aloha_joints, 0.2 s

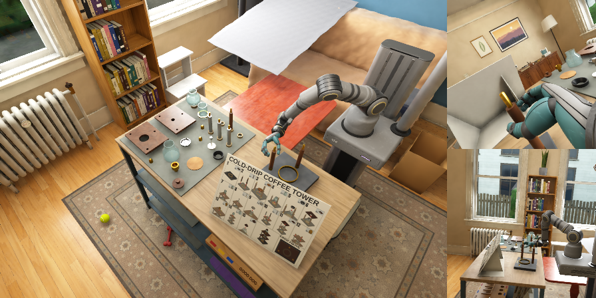R joints 29 58 -28 112 -57 -93 106, 452 -204 141, 60 77 -22, 79 -62 0, 33, tips 12 16 104, 17 62 105, 3 62 106. Torso joints 585. Base. Camera 1162 181 1063, -47 -46 -75, -70 72 -1
[0.499, 1.015, -0.488, 1.948, -0.999, -1.620, 1.852, 0.41, 0.012, 0.016, 0.104, 0.017, 0.062, 0.105, 0.003, 0.062, 0.106, 0.585, 0.000, 0.000, 0.000]

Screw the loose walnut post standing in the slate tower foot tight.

[0.496, 1.013, -0.486, 1.947, -0.996, -1.615, 1.853, 0.30, 0.013, 0.020, 0.105, 0.017, 0.058, 0.106, 0.003, 0.056, 0.106, 0.585, 0.000, 0.000, 0.000]
